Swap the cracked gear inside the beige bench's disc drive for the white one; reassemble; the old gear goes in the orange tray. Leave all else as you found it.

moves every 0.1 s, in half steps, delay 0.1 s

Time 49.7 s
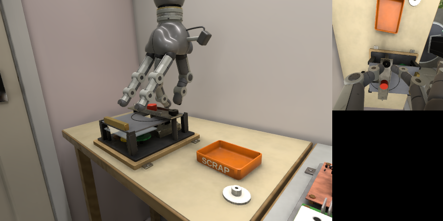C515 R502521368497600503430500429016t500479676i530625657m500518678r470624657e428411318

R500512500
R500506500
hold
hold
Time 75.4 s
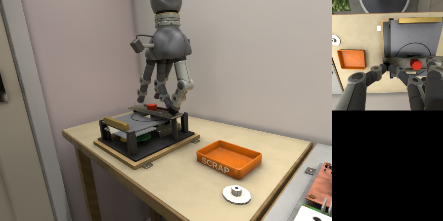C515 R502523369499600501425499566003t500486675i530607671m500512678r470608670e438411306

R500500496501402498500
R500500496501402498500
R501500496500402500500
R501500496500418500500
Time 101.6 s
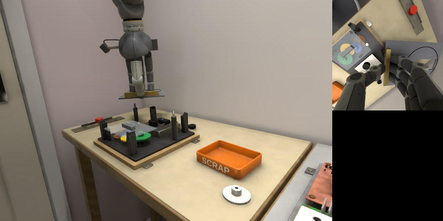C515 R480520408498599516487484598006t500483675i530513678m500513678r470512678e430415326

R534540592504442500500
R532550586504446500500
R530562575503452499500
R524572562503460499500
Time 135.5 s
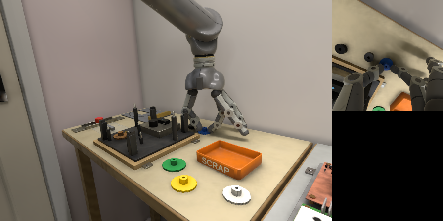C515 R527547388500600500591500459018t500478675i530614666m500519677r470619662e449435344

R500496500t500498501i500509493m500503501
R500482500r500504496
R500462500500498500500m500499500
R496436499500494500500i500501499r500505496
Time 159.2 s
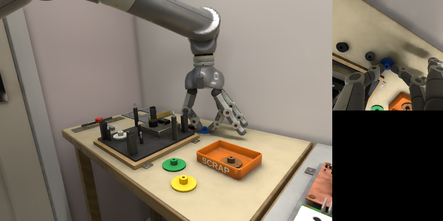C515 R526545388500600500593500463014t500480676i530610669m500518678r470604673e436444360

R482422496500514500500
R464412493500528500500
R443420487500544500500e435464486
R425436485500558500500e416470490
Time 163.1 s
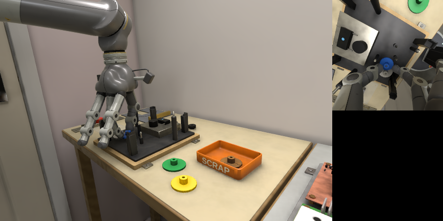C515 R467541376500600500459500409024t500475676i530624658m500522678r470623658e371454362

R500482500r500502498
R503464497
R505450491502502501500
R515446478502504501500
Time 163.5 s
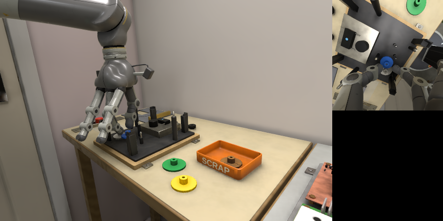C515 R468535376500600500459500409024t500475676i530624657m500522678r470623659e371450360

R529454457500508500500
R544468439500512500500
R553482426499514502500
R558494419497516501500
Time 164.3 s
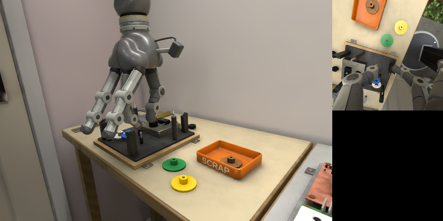C515 R488527347500600501442500418024t500475676i530624657m500522678r470623659e394441361

R557524421499516497500
R550534427499514497500
R543544437498512499500
R530544458498510499500
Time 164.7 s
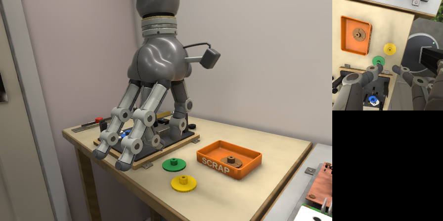C515 R500534329500600500433500426024t500475676i530624657m500522678r470623659e412442363

R516536480
R504522495
R501508498
hold
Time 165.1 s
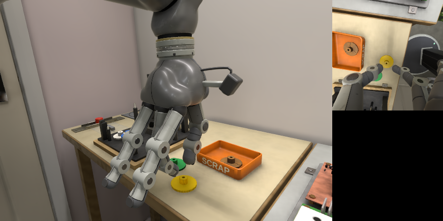C515 R503540325500600500431500428024t500475676i530624657m500522678r470623659e416444364

hold
hold
R499508502t500495500m500505500
R500518500
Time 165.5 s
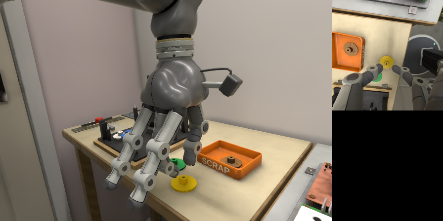C515 R503541325500600500431500428025t500475676i530624657m500523678r470623659e416445365

R500524500t500496500
R502524501
R500520500
R500516500
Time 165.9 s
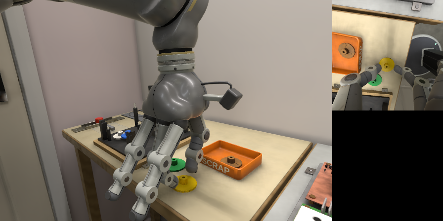C515 R503546325500600500431500428033t500471676i530624657m500527678r470623659e418447366

R500510500
hold
hold
hold
Rt500505500m500496500r500502498
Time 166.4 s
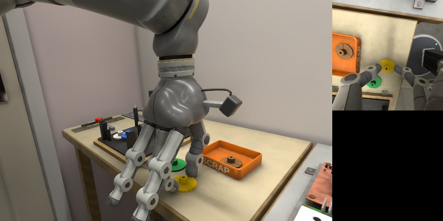C515 R503547325500600500431500428033t500471676i530624657m500527678r470623659e418448367

hold
Rm500496500
Rt500505500m500496500
Rt500505500m500496500
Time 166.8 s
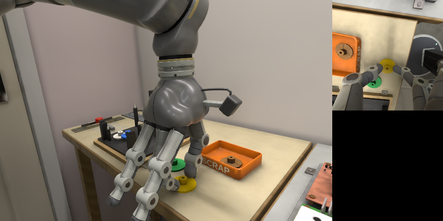C515 R503547325500600500431500428024t500476676i530624657m500524678r470622659e418448366

Rm500496500
Rt500501499m500497499
Rt500505498i500497503m500491497r500500499
Rt500509496i500494505m500485494r500496503
Rt500510496i500493506m500484494r500493506
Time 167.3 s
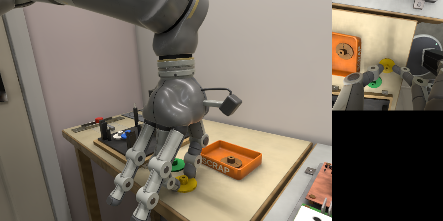C515 R503547325500600500431500428022t500477676i530623658m500523678r470620661e418448366

R500498500i500492506r500493505
R500494500i500492506r500495504
R500484500i500492506r500496503
R497468503i500492505r500494504
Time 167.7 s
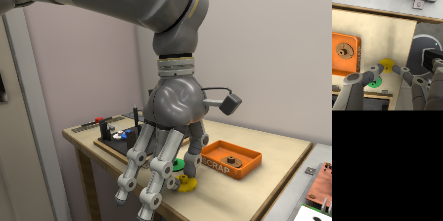C515 R503546325500600500431500428022t500477676i530614665m500523678r470611668e418447366

R488452515502502501500i500492505r500497502
R476440530500504500500i500492505
R463438548500504500500i500492505r500499501
R453444564500506500500i500492504r500498501
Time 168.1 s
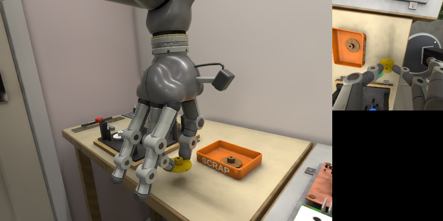C515 R499535330501600500429500429022t500477676i530605671m500523678r470608670e406443364

R448454572499506502500i500493504r500499501
R444464577499506502500i500494503
R441474578499508502500r500499500
R439480580501508503500i500497501r500500499
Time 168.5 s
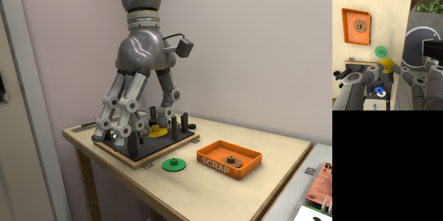C515 R487525346501600500426500433022t500477676i530597676m500523678r470607671e388446363

R441492578501508503500
R445506574502506501500r500496502
R454524562502504501500r500492504
R466542545501504503500
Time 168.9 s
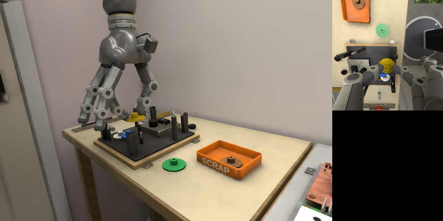C515 R475525363501600500422501437022t500477676i530594676m500523678r470604672e375454364

R481546527
R493538512r500495502
R497524501
R501510498500500500500
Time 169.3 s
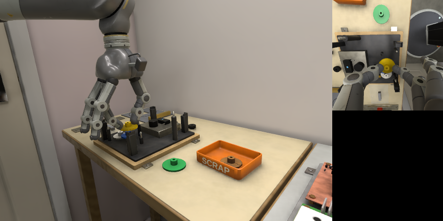C515 R471533368500600500421500438022t500477676i530594676m500523678r470596675e373460366

R500502500
hold
hold
R500506500
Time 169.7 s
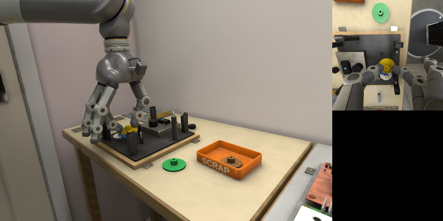C515 R471534368500600500421500438022t500477676i530594676m500523678r470595676e373460366

R502512501
R502516501
R500516500
R500516500
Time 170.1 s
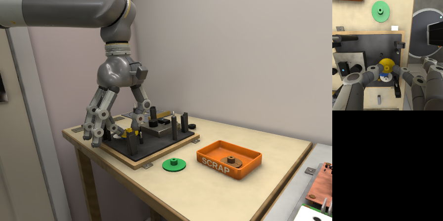C515 R471537368500600500421500438022t500477676i530594676m500523678r470595676e373462367

R500514500
R501508498
hold
R500500500
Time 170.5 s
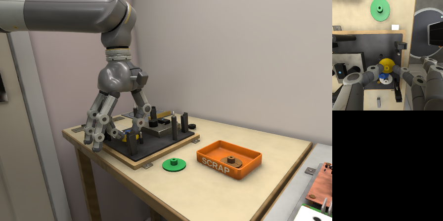C515 R471539368500600500421500438022t500477676i530594676m500523678r470595676e373463368

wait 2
Rt500507498i500508496m500489496r500508496
Rt500500499i500520489m500497498r500520489
Rt500495500i500520488m500503500r500522487
Rt500494500i500516490m500504500r500520487
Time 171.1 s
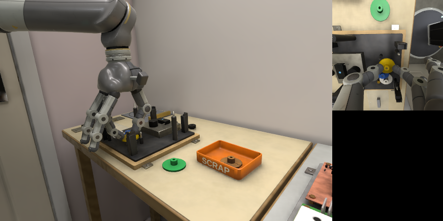C515 R471539368500600500421500438023t500476675i530610668m500522677r470611668e373463368

Ri500515489m500505501r500514489
Rm500503500
Rt500499500m500501500
R500498500r500504496
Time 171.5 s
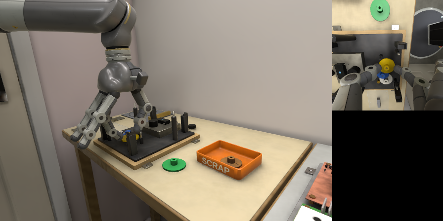C515 R471539368500600500421500438032t500471676i530624658m500527678r470622660e373463368

R500486500
R501472498
R504454495500498500500
R512440490500492500500
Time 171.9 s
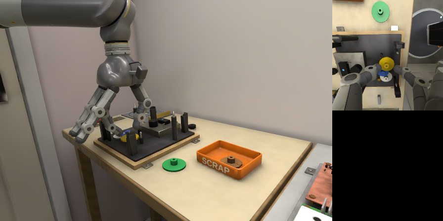C515 R472533368500600500422500438032t500471676i530624657m500527678r470622660e373459366

R528448476500480500500
R544464461500470500500
R561486446500458500500
R571506435500450500500
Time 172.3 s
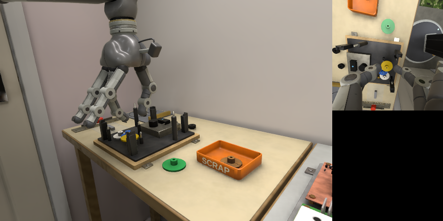C515 R481525360500600500438500422032t500471676i530624657m500527678r470622659e383446362

R577522430500448500500
R573534435501450498500
R561546446499458497500
R545556459499468497500
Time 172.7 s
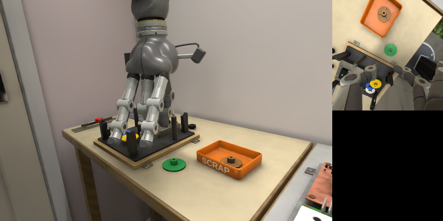C515 R496532345499600501471500404032t500471676i530624657m500527678r470622659e402437358

R525550477499482497500
R508536490499494497500
R501518498
hold
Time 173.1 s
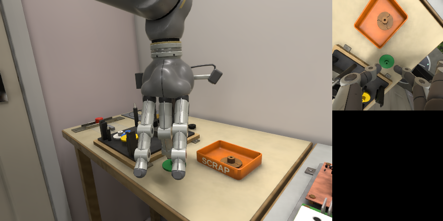C515 R500540342500600500480500402032t500471676i530624657m500527678r470622659e408438360

hold
R498500499500500500500
R500502500t500498500m500502500
R500510500
R500518500t500498500m500502500
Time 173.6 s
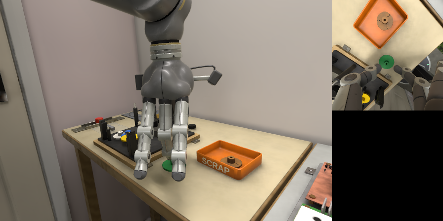C515 R500541342500600500479500402033t500471676i530624657m500527678r470622659e408438360

R500522500
R500524500
R500522500
R500516500
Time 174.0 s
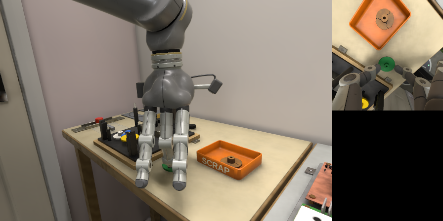C515 R500546342500600500479500402036t500469676i530624657m500529678r470622659e410441362

R502508501
hold
R500500500
hold
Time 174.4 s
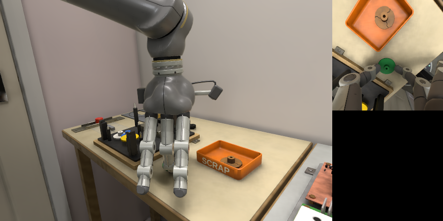C515 R500547342500600500479500402036t500469676i530624657m500529678r470622659e410441362

Rt500504500m500496500r500503497
Rt500505500m500495500
hold
Rt500505500m500495500
Rt500505500m500495500
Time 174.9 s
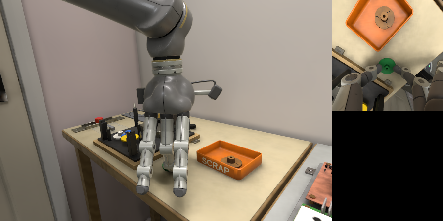C515 R500547342500600500479500402027t500474676i530624657m500524678r470621660e410441362

Rt500505500m500495500
Rt500502499i500499500m500496498r500503497
Rt500506497i500496503m500490496r500500499
Rt500510496i500493506m500484494r500496503
Ri500492506m500483494r500493505
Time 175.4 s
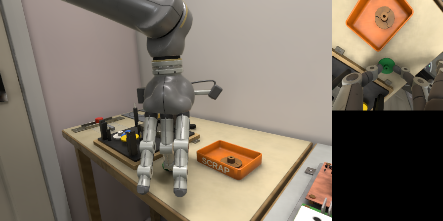C515 R500547342500600500479500402026t500474676i530621660m500524678r470617663e410441362

Ri500492506r500494505
R500496500i500492506r500496503
R500490500i500492505r500499501
R497478503500498500500i500492505
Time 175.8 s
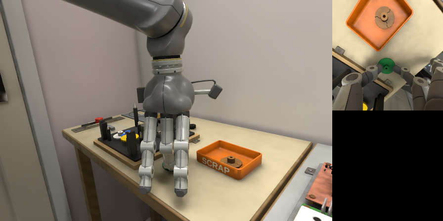C515 R500546342500600500479500402026t500474676i530611667m500524678r470610669e410441362

R490466511500492500500i500492505r500498501
R474456531500474500500i500492505
R459452549500458500500i500492505
R445456563500448500500i500491504
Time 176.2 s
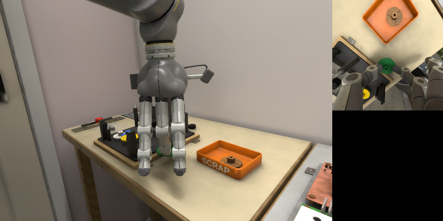C515 R494537349501600500498500400026t500474676i530602673m500524678r470604673e401434356

R441464568499444502500
R444476565499446502500
R454488555499454502500
R467500537502470501500
